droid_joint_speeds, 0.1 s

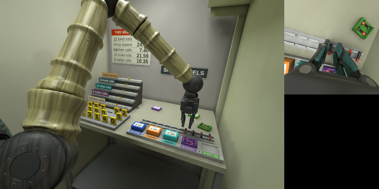R joints 147 12 -77 119 60 -44 -79, 317 -776 906, 18 -16 -97, -63 -78 1, 22. Torso joints 466. Camera -212 -368 1249, 92 -26 -30, -26 -96 4

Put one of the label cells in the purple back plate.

[0.06, 0.06, 0.02, 0.01, 0.06, 0.06, -0.07, 0.81, 0.000]
